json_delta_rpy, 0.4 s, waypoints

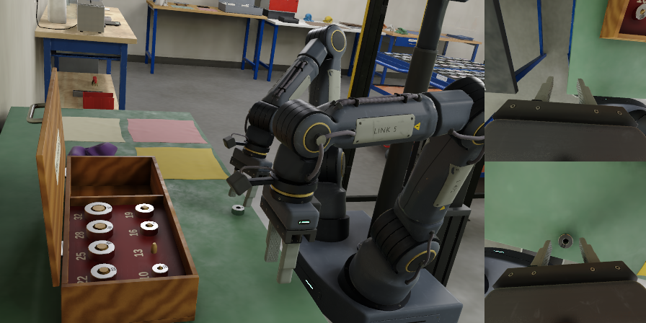R 304 -162 46, 21 8 -98, 34 -94 0, 55. L 417 356 193, 1 0 -100, -1 -100 0, 46. Base. Camera 715 956 616, -32 -88 -37, -95 29 12

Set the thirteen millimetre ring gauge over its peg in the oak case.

{"right": {"position": {"x": 1.2, "y": 0.3, "z": -31.7}}, "left": {"position": {"x": -0.1, "y": -0.1, "z": 0.1}}, "base": {"forward": 0.0, "left": 0.1, "turn_left": 0.0}}
